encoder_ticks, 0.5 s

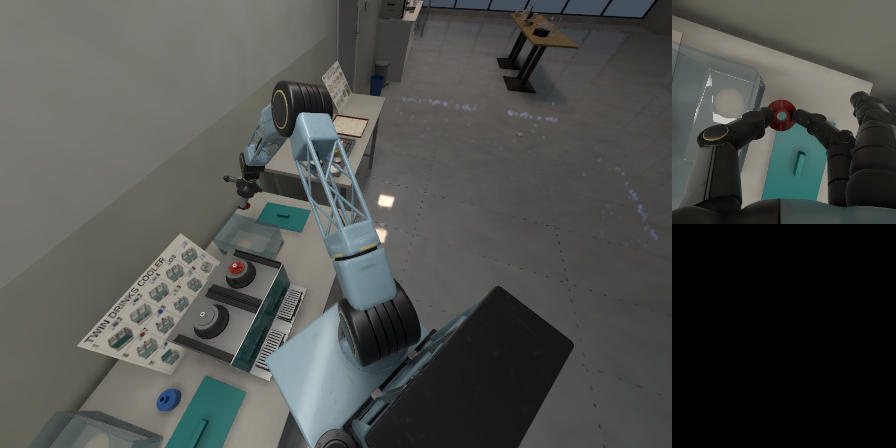R joints 18 55 21 87 4 23 30, 902 20 179, 32 27 -91, 74 -67 6, 24, tips 0 -25 175, 30 95 176, 0 22 178, -30 95 176. Torso joints 587. Base. Camera 0 157 993, 49 -39 -78, -62 -79 0
2248,2672,2282,3035,2090,2311,2391,24,0,-25,175,30,95,176,0,22,178,-30,95,176,587,0,0,2048

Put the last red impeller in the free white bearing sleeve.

2265,2546,2344,3235,2097,2272,2351,8,0,-18,173,30,95,176,0,8,172,-30,95,176,587,0,0,2048
